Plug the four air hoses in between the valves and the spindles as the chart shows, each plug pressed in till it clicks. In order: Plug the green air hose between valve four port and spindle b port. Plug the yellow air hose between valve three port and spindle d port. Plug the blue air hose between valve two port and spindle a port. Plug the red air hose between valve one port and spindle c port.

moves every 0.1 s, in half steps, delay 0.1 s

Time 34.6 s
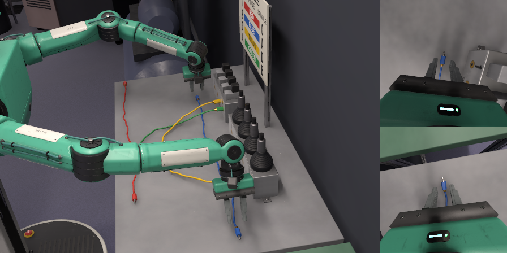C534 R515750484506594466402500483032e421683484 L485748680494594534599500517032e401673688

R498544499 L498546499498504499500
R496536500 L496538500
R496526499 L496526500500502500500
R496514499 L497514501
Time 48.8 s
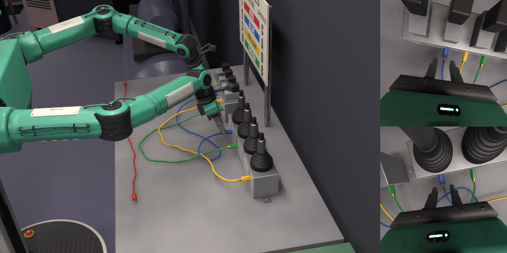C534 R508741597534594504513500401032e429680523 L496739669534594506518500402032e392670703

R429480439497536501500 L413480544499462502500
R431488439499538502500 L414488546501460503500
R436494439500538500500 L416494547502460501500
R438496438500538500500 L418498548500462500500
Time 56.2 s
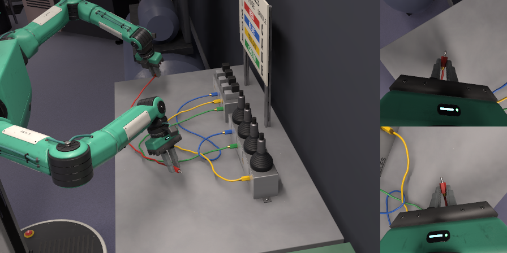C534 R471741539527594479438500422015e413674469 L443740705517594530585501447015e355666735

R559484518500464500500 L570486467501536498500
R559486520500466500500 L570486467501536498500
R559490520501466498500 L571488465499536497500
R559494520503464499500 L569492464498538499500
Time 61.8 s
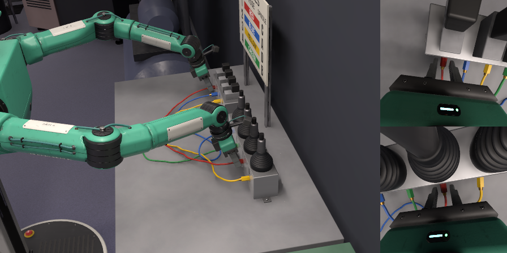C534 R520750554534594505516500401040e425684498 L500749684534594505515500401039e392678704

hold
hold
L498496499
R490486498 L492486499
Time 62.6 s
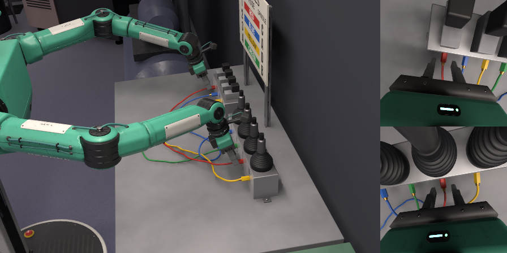C534 R518745553534594505516500401040e424682494 L497744683534594505515500401040e390675707

R452416490e486454465 L453416495
R452414492 L452412492
R452414492 L452414492
R456422492 L455422494
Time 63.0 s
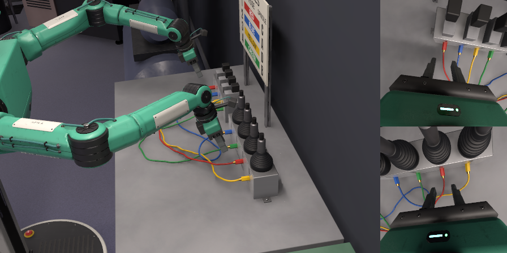C534 R509729552534594506516500401040e421672485 L488727682534594505515500401040e383665714

R462430492 L462430494
R470448495 L470448495
R478464496 L480464497
R488482498 L490480498
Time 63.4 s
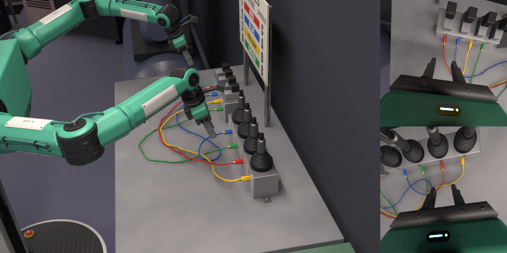C534 R501714551534594506516500401040e418666479 L480713681534594505515500401040e377659719

hold
hold
hold
hold
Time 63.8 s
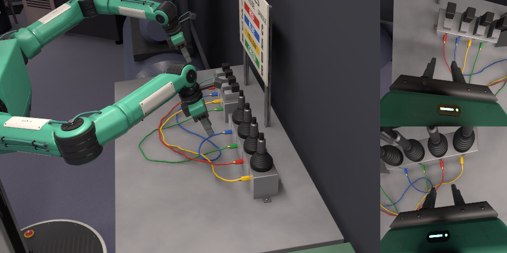C534 R500712550534594506516500401040e417665479 L479711681534594505515500401040e376658719

hold
hold
hold
hold
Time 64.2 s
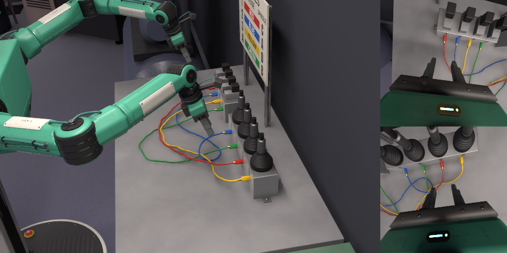C534 R500712550534594506516500401040e417665479 L479711681534594505515500401040e376658719

hold
hold
hold
hold
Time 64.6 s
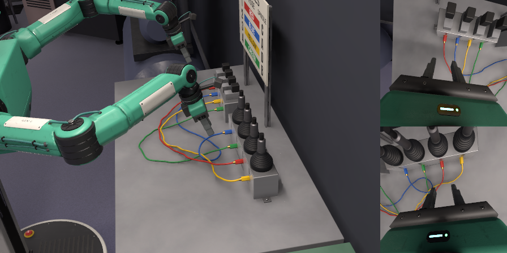C534 R500712550534594506516500401040e417665479 L479711681534594505515500401040e376658719

done
